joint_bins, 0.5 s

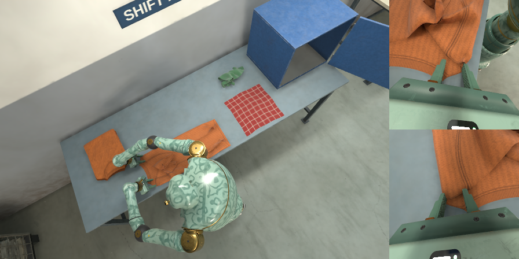R joints 94 17 -103 46 145 -137 48, 555 -255 19, -47 -30 -83, -55 84 1, 40. L joints 85 4 -89 68 139 -96 122, 444 -77 22, -48 -32 -82, -56 83 0, 39. Torso joints 244. Base. Camera -44 123 1547, 13 -38 -92, -99 -7 -11

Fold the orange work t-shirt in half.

127 127 128 127 126 129 127 75 126 127 128 125 126 129 126 76 128 128 128 128
